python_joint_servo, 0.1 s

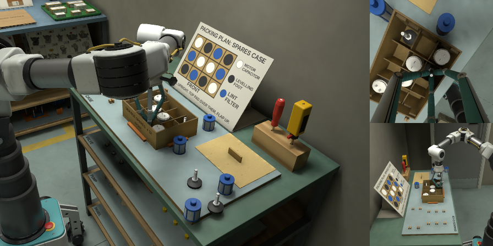R joints 119 49 -117 108 -77 78 44, 478 -178 77, 0 0 -100, -98 -17 0, 9, tips 0 -11 198, 10 6 199, -8 4 200. Torso joints 299. Base. Camera 111 -1102 764, 39 72 -57, 90 -44 7
arm.servo_j([2.080, 0.863, -2.042, 1.889, -1.349, 1.365, 0.763])
arm.gripper.move(0.009)
arm.move_thumb(0.000, -0.011, 0.198)
arm.move_index(0.010, 0.006, 0.199)
arm.move_middle(-0.008, 0.004, 0.200)
torso.move(0.299)
base.move(0.000, 0.000, 0.000)

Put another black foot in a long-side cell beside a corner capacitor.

arm.gripper.move(0.014)
arm.move_thumb(0.000, -0.013, 0.198)
arm.move_index(0.012, 0.007, 0.199)
arm.move_middle(-0.010, 0.005, 0.200)
